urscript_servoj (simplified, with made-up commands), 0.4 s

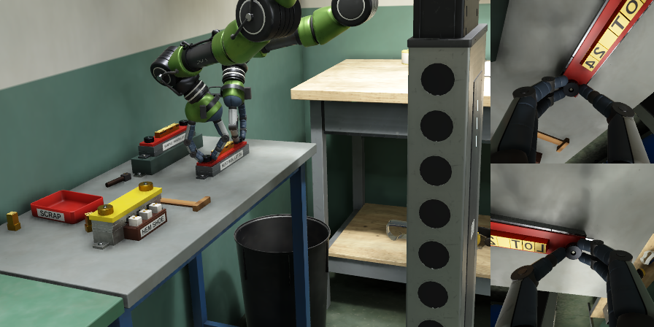R joints -5 4 74 38 -88 74, 450 -125 51, -1 -1 -100, 28 -96 1, 16, tips 0 -17 145, 12 16 146, -12 16 146. L joints -18 14 61 28 -103 45, 449 48 51, 1 0 -100, -89 -46 -1, 16, tips 0 18 144, 12 -15 146, -12 -17 147. Torso joints 833. Base. Camera -350 1433 519, 43 -85 -30, -90 -43 -6
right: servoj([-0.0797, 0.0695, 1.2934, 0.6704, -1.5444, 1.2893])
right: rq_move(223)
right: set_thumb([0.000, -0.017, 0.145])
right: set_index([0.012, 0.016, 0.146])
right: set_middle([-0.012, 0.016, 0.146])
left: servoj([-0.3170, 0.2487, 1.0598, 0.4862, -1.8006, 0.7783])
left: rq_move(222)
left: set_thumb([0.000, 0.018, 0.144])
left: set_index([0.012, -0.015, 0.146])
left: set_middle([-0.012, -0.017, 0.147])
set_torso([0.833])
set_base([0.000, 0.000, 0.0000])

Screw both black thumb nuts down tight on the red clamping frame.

right: servoj([-0.1295, -0.1016, 1.4814, 0.5759, -0.9157, 2.1592])
right: rq_move(252)
right: set_thumb([0.000, -0.002, 0.139])
right: set_index([0.012, 0.004, 0.141])
right: set_middle([-0.012, 0.004, 0.142])
left: servoj([-0.4423, 0.3338, 0.9363, -0.0202, -1.9625, -0.0222])
left: rq_move(253)
left: set_thumb([0.000, 0.007, 0.140])
left: set_index([0.012, -0.006, 0.143])
left: set_middle([-0.012, -0.005, 0.143])
set_base([0.000, 0.000, 0.0001])
